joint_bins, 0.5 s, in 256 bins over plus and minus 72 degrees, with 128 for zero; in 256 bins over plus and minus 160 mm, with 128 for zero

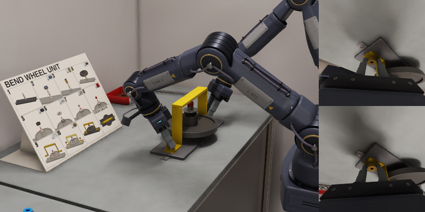R joints -15 30 -19 109 21 23 118, 512 -154 901, 35 30 -89, -66 75 0, 29. L joints 1 51 3 68 -3 82 47, 520 155 901, -35 -30 -89, 66 -75 -1, 29. Torso joints 487. Base. Camera -107 1465 1527, 43 -84 -33, -89 -45 -1

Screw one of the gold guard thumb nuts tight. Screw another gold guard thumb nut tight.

104 132 107 134 131 117 160 103 124 135 130 119 118 140 107 102 128 128 128 128
